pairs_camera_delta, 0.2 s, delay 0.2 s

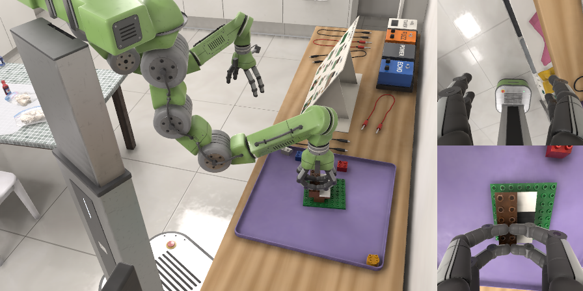R 300 125 1401, 9 77 63, 98 5 -20, 0, tips 18 -9 127, 18 6 127, -18 7 127, -18 -7 127. L 103 -236 1782, 9 77 64, 67 42 -60, 126, tips 18 74 147, 18 -74 147, -18 -74 147, -18 74 147. Base. Camera 1068, -9 -77 -64

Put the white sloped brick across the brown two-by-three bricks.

R: position x=-3 y=-54 z=+29 rotation rx=-2.2 ry=-19.7 rz=-16.1 grip=+35 thumb thumb_x=+0 thumb_y=-17 thumb_z=+3 index index_x=+0 index_y=+19 index_z=+3 middle middle_x=+0 middle_y=+19 middle_z=+3 ring ring_x=+0 ring_y=-20 ring_z=+3 | L: position x=+0 y=+0 z=-1 | base forward=+0 left=+0 turn_left=+0.0
